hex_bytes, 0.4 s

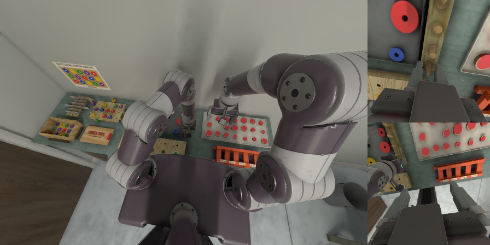R 168 557 316, 0 100 0, 99 0 -16, 94. L 26 821 380, 0 100 0, 99 0 -16, 29. Base. Camera 876, 0 88 48, 100 0 0

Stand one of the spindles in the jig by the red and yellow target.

8008008008008008000007FE7FB7FE800800800FFF800800800
